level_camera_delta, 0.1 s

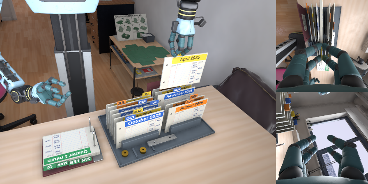R -250 451 593, 88 -34 -33, -36 -93 -2, 26, tips 18 -21 131, 19 21 131, -19 21 131, -19 -21 131. L 178 330 723, -2 100 -1, 38 -1 -92, 0, tips 19 5 130, 19 -6 130, -19 -6 130, -19 6 130. Base. Camera 1438, 4 59 81, 100 -6 0

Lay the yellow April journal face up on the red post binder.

R525459497498469486501t500500500i500500500m500500500r500499500 L458482494492532518500t500477485i500534473m500535472r500466474 B500500500
